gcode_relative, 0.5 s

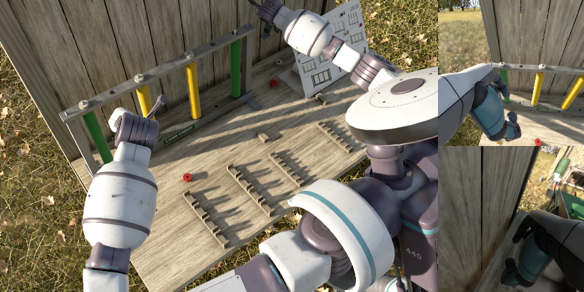R 985 -417 193, 28 5 -96, 10 -100 -2, 23, tips 24 28 133, 25 89 135, 9 54 93. L 641 362 434, 20 -42 -88, -91 -42 0, 22, tips 24 -28 134, 25 -87 135, 9 -54 93. Base. Camera -105 581 1326, 51 -32 -80, -57 -82 -4

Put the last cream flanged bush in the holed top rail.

T1 G91 G1 X-16.0 Y-17.7 Z-96.1 A-0.9 B-2.8 C-15.0 S23.5
